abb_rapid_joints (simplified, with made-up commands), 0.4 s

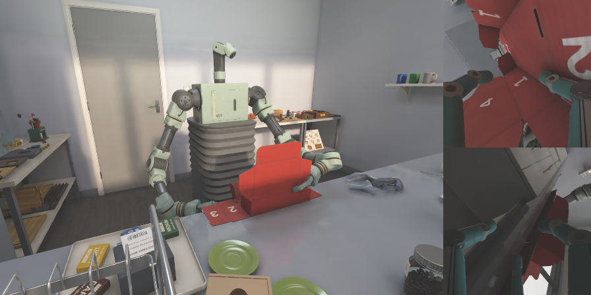R joints -5 27 -8 79 146 -66 -119, 423 -184 719, 54 84 -3, -35 26 90, 70, tips 0 -43 147, 37 22 146, -37 21 147. L joints 35 14 -12 68 123 -105 -39, 550 60 838, 2 -95 -31, -11 31 -94, 81, tips 0 45 147, 42 -24 146, -45 -26 147. Torso joints 344. Base. Camera 1175 -491 1238, -88 38 -27, 40 92 -2
T_ROB_R: MoveAbsJ [-5.1,27.3,-8.4,79.2,146.4,-66.1,-119.1], v10, fine, tool0;
T_ROB_R: g_MoveTo 69.6;
T_ROB_R: Set_thumb [0.0,-42.9,146.7];
T_ROB_R: Set_index [36.8,21.5,146.3];
T_ROB_R: Set_middle [-37.2,21.4,146.7];
T_ROB_L: MoveAbsJ [34.8,14.2,-11.8,67.5,122.9,-105.5,-39.4], v10, fine, tool0;
T_ROB_L: g_MoveTo 80.8;
T_ROB_L: Set_thumb [0.0,45.0,147.1];
T_ROB_L: Set_index [41.5,-24.3,146.2];
T_ROB_L: Set_middle [-45.2,-25.7,146.7];
Set_torso [343.6];
Set_base [0.0,0.0,0.0];

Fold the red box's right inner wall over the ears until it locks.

T_ROB_R: MoveAbsJ [-5.2,32.0,-9.4,87.6,142.1,-59.5,-111.5], v100, fine, tool0;
T_ROB_R: g_MoveTo 70.3;
T_ROB_R: Set_thumb [0.0,-43.4,146.3];
T_ROB_R: Set_index [37.1,21.8,146.4];
T_ROB_R: Set_middle [-37.7,21.5,146.9];
T_ROB_L: MoveAbsJ [34.6,13.3,-10.9,63.7,124.6,-106.7,-43.2], v40, fine, tool0;
T_ROB_L: g_MoveTo 81.2;
T_ROB_L: Set_thumb [0.0,49.9,146.7];
T_ROB_L: Set_index [41.8,-24.6,146.2];
T_ROB_L: Set_middle [-41.0,-23.8,146.6];
Set_base [0.1,0.0,0.0];
